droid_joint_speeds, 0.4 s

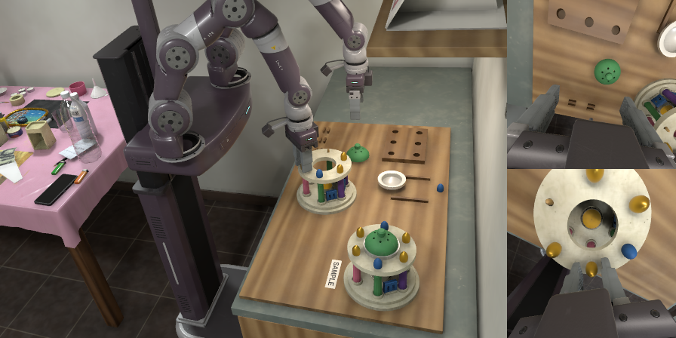R joints -27 19 29 113 -1 20 -14, 343 -49 140, -1 -1 -100, 67 -75 0, 30. L joints 4 19 35 90 0 36 0, 447 219 170, 0 0 -100, 6 -100 0, 94. Torso joints 814. Base. Camera 673 -1109 944, -34 74 -58, 94 31 -14

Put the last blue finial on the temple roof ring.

[0.02, -0.13, -0.07, 0.06, 0.01, 0.14, -0.02, 0.68, -0.13, 0.22, -0.06, -0.23, 0.00, 0.00, 0.01, 0.00, 0.000, 0.000, 0.000, 0.000]
